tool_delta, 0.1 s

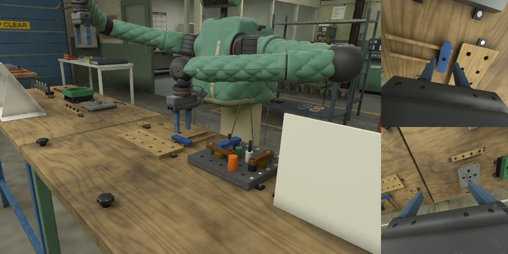R -488 21 1319, 0 100 0, -64 0 77, 110. L -26 314 964, 1 100 -1, -74 0 -68, 42. Base. Camera 382, 0 31 95, 100 -1 0

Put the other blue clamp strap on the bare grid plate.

R499499498500500500500 L498500512500499499500 B500500500
